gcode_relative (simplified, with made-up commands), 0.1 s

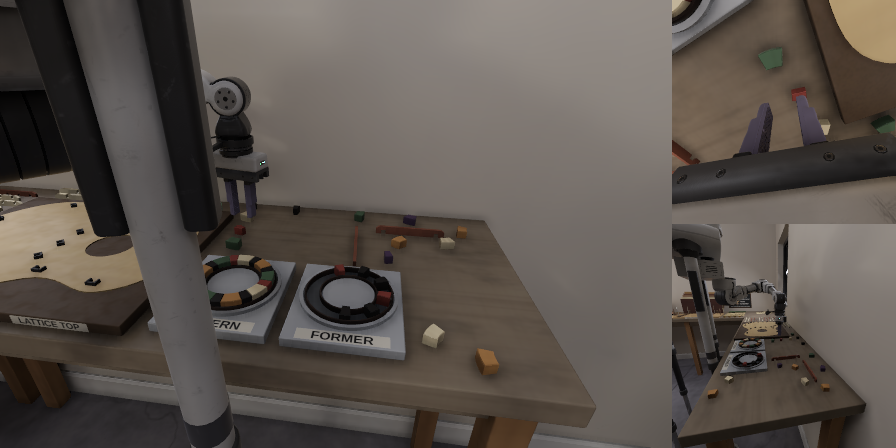R 532 -163 925, 0 -1 -100, 48 88 -1, 30. Base. Camera -157 -253 1220, 89 -14 -44, -14 -99 2

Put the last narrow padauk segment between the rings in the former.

G91 G1 X3.0 Y2.3 Z-6.0 A-0.4 B0.1 C-1.3 S29.5
